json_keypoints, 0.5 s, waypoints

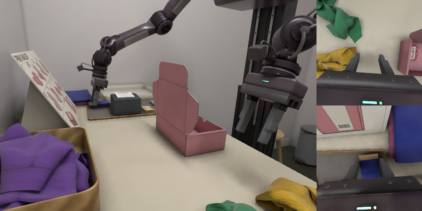R 514 -451 35, 23 -4 -97, -15 -99 0, 52. L 378 278 126, 34 -6 -94, -18 -98 0, 50. Base. Camera 768 503 290, -53 -81 -27, -84 54 4
{"right": {"points": [486.8, -446.7, 151.6, 519.4, -415.5, 34.7, 508.8, -486.4, 34.8]}, "left": {"points": [337.9, 284.8, 239.0, 372.2, 243.2, 126.2, 384.5, 312.2, 126.3]}, "base": [0.0, 0.0, 0.000]}

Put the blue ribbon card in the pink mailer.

{"right": {"points": [494.1, -460.5, 244.1, 526.1, -430.8, 127.3, 516.1, -498.1, 127.3]}, "left": {"points": [337.4, 284.7, 239.3, 371.7, 243.0, 126.5, 384.0, 312.0, 126.5]}, "base": [0.2, 0.1, 0.000]}
